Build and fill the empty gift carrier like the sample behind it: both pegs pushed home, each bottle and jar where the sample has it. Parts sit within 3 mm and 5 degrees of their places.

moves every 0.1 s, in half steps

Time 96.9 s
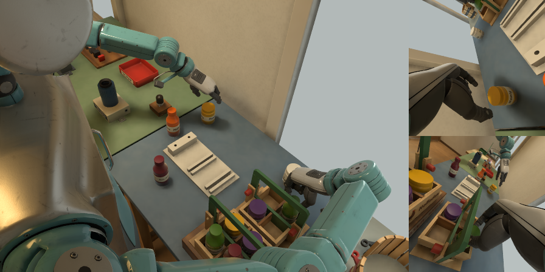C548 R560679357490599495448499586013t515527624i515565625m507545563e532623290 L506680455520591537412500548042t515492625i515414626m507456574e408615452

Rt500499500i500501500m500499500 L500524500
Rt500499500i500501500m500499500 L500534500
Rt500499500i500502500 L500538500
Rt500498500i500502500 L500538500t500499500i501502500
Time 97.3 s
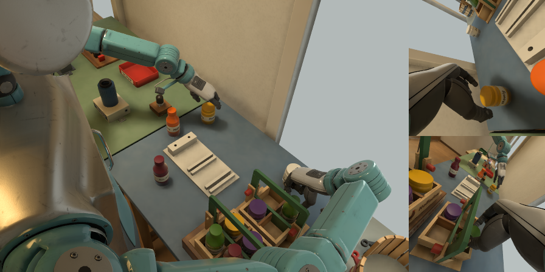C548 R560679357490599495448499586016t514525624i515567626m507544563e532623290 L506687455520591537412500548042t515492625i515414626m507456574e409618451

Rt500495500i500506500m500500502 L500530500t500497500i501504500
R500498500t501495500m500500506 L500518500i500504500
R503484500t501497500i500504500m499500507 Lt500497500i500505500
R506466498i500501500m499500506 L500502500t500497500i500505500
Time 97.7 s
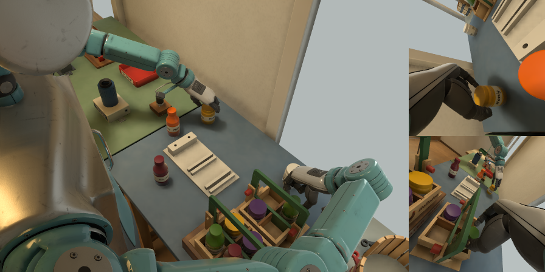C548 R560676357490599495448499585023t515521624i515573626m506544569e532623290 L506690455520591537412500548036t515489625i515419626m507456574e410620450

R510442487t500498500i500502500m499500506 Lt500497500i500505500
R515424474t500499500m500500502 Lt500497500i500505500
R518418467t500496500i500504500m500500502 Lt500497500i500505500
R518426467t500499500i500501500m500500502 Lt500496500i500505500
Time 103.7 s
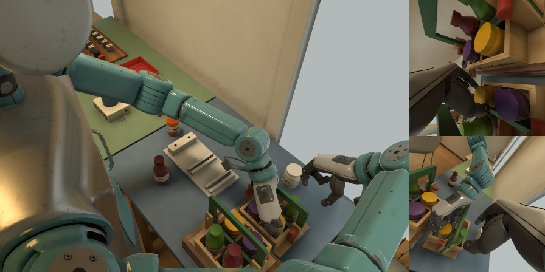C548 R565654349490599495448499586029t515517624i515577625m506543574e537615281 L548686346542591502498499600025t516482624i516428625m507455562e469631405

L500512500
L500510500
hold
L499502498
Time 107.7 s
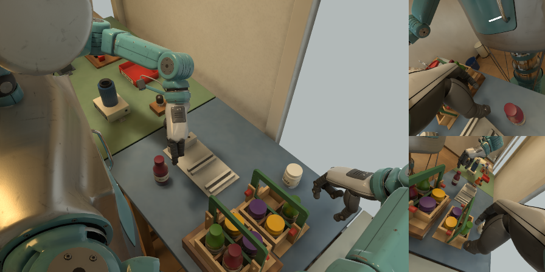C548 R569654340490599495448499586029t515517624i515577625m506543574e538614277 L482664384488599496476501597029t515484624i515422626m507457574e423618450

L442510536497496520500
L467528522498496514500
L489536508499498508500
L498526501
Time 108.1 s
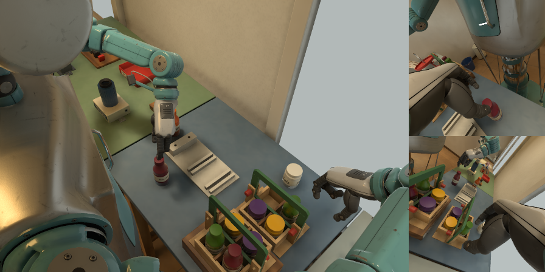C548 R569654340490599495448499586029t515517624i515577625m506543574e538614277 L471668390476597493472500596029t515484624i515422626m507457574e416617451

L502510499501500502500
hold
hold
L500504500
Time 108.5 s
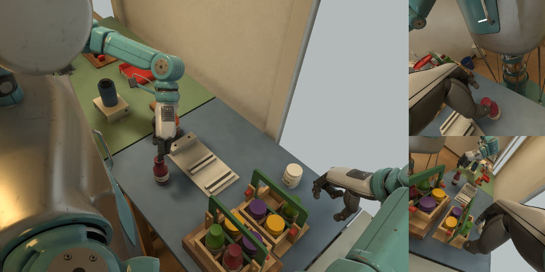C548 R569654340490599495448499586029t515517624i515577625m506543574e538614277 L471669390475597493472500596029t515484624i515422626m507457574e417618451

L500512500
L500524500
L500534500
L500538500
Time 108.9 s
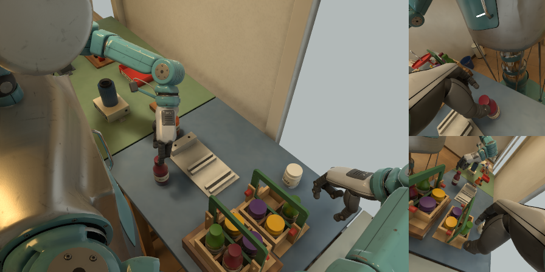C548 R569654340490599495448499586029t515517624i515577625m506543574e538614277 L471674390475597493472500596029t515484624i515422626m507457574e417620450

L500538500t500497500i500503500
L500528500t500495500i500505500
L500518500i500505500
L500508500t500496500i500505500
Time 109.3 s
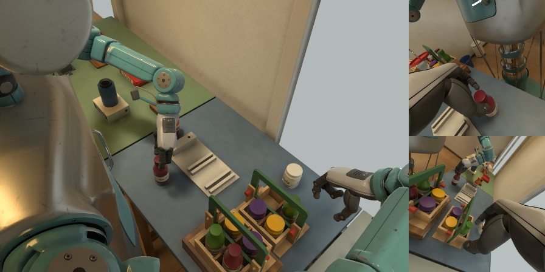C548 R569654340490599495448499586029t515517624i515577625m506543574e538614277 L471680390475597493472500596025t515481624i515426626m507457574e417622449

Lt500496500i500505500
Lt500496500i500506500
L500500500t500496500i500506500
Lt500496500i500506500
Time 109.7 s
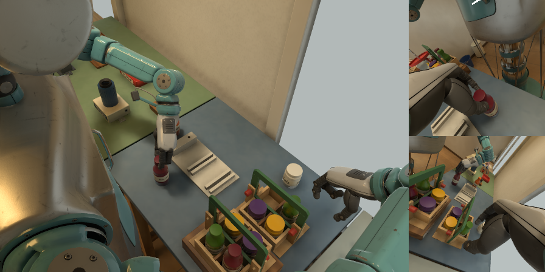C548 R569654340490599495448499586029t515517624i515577625m506543574e538614277 L471680390475597493472500596017t515477624i515432626m507457574e417622449

Lt500496500i500506500
Lt500498500i500500499
Lt500491498i501510497m499500499
Lt501482495i503518494m500500497
Lt502475492i504525491
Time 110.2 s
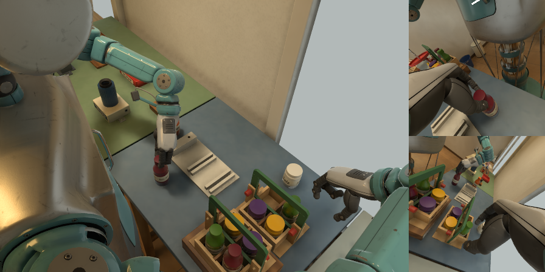C548 R569654340490599495448499586029t515517624i515577625m506543574e538614277 L471680390475597493472500596012t515474624i515435625m506457573e417622449

L502498499m500500497
L506488501500498500500i504524491m500500497
L516476501500496500500m500500497
L549470499500486500500m500500497
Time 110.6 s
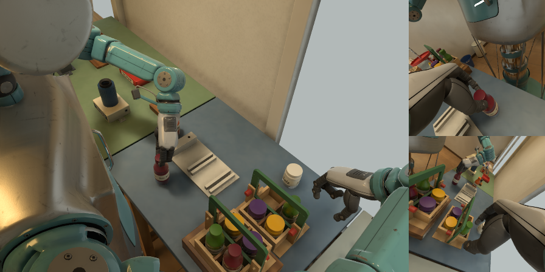C548 R569654340490599495448499586029t515517624i515577625m506543574e538614277 L472678390475597493471500596012t515473624i517436625m507457569e417622449

L583470498500478500500e551498495
L603470501500474500500t503476492m500500497
L604470499500472500500
L604472499499472498500
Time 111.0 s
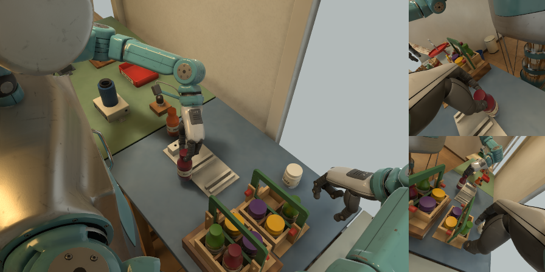C548 R570655340490599495448499586029t515517624i515577625m506543574e538614277 L492672390476596488454499589011t514473624i518436625m507457566e430622447

L604472499500472497500t505476492m500499498
L604472499502472499500
L603472498500472500500
L603472498500472500500m500499499
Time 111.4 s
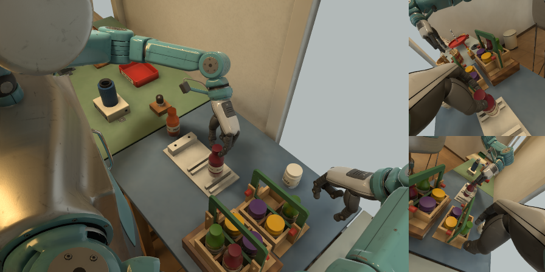C548 R569654340490599495448499586029t515517624i515577625m506543574e538614277 L514666389479596484437499578012t515473624i518436625m507456564e444621441

L603472498500472497500e564480469
L601474495500472497500e565476467
L596478488502472499500
L583490468502474499500
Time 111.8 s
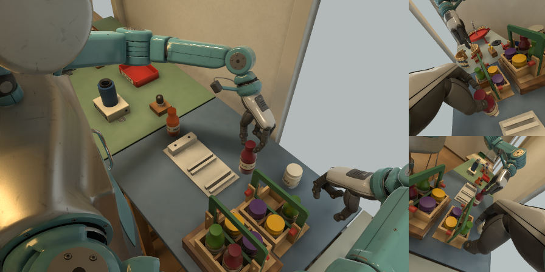C548 R569654340490599495448499586029t515517624i515577625m506543574e538614277 L533661388482596480424500565012t515473624i518436625m507455563e458617433

L571500447500478497500t505476492
L553510431500480497500
L540516423502484499500
L527516435502488499500
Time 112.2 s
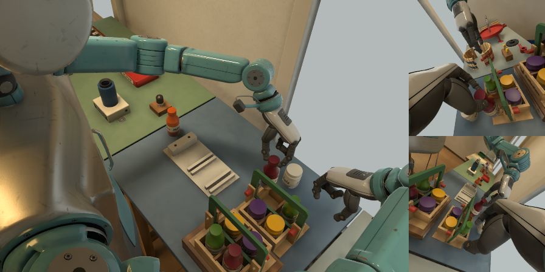C548 R569654340490599495448499586029t515517624i515577625m506543574e538614277 L547662377486596478415500552012t516473624i518436625m507455563e468617423

L515510456
L506506481499496498500
hold
hold
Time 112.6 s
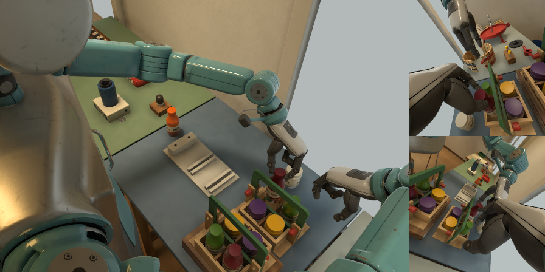C548 R569654340490599495448499586029t515517624i515577625m506543574e538614277 L550664368487597477412500548012t517473624i518436625m507455563e470618419

hold
L500500500502500499500
L500504500503500500500
L500508497504500499500t504476492
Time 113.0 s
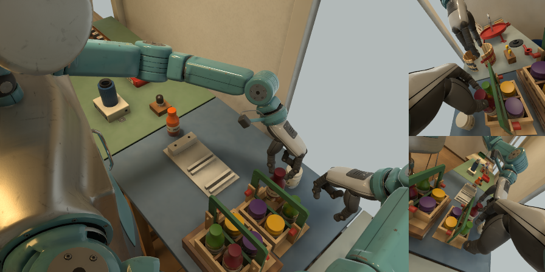C548 R569654340490599495448499586029t515517624i515577625m506543574e538614277 L550665369488597478412500548012t517473624i518436625m507455563e470618419

L500512497504500499500
L499514498
L500518500
L500524500
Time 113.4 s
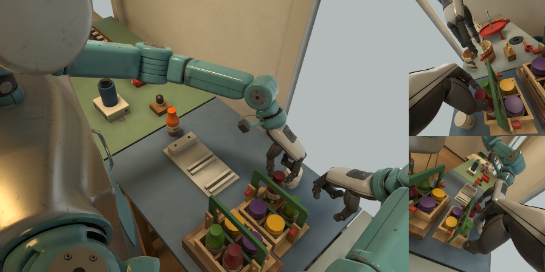C548 R569654340490599495448499586029t515517624i515577625m506543574e538614277 L550667368488597480412499548012t518473624i518436625m507455563e470619418

L499532498
L499536498
L500536500
L500528500
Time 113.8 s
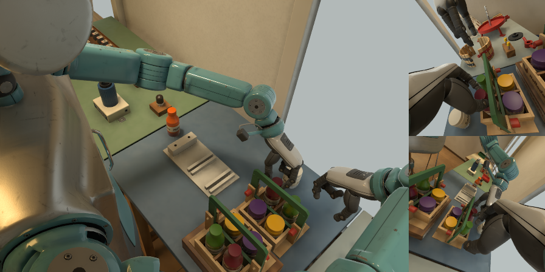C548 R569654340490599495448499586029t515517624i515577625m506543574e538614277 L550675368488597480412499548012t518473624i518436625m507455563e469622416

L500518500
L500510500e502498499
L500508500e501496502
hold
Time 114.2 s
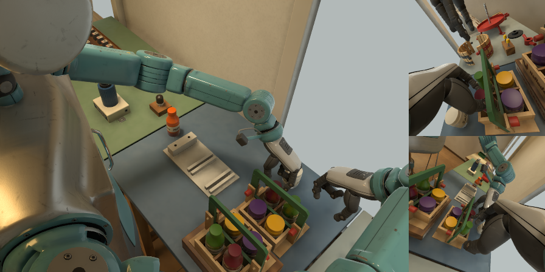C548 R569654340490599495448499586029t515517624i515577625m506543574e538614277 L550678368488597480412499548012t518473624i518436625m507455563e469623415

L500502500
hold
hold
L500498500
L501496502
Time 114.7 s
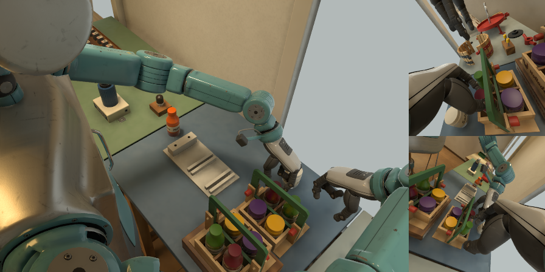C548 R569654340490599495448499586029t515517624i515577625m506543574e538614277 L550679368488597480412499548012t519473624i518436625m507455563e469623415

L502494503
L502494503
L501498502
L501502502
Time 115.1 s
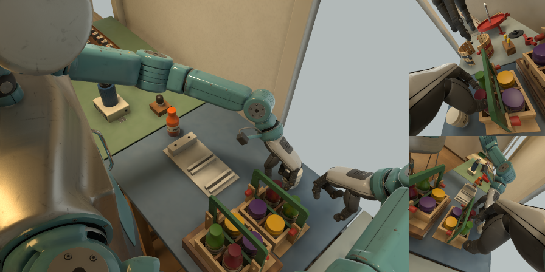C548 R569654340490599495448499586029t515517624i515577625m506543574e538614277 L551678369488597480412499548012t519473624i518436625m507455563e469623415

hold
L500504500t502481494i501519493
Lt501494498i500506498
Lt500501500i500499500
